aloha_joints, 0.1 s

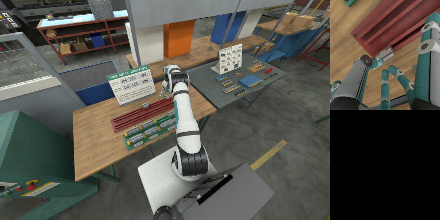R joints 23 64 54 0 61 -22, 716 -275 110, 0 -1 -100, 100 -1 0, 17, tips 0 -17 146, 110 -36 131, 9 13 146, -10 14 147, -113 -37 129. Torso joints 806. Camera 9 149 877, 54 -30 -79, -49 -87 0
[0.396, 1.122, 0.948, -0.006, 1.068, -0.381, 0.11, 0.000, -0.017, 0.146, 0.110, -0.036, 0.131, 0.009, 0.013, 0.146, -0.010, 0.014, 0.147, -0.113, -0.037, 0.129, 0.806]

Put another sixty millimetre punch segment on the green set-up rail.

[0.396, 1.153, 0.937, -0.006, 1.048, -0.380, 0.11, 0.000, -0.017, 0.146, 0.114, -0.037, 0.128, 0.010, 0.013, 0.146, -0.009, 0.014, 0.146, -0.112, -0.037, 0.129, 0.806]
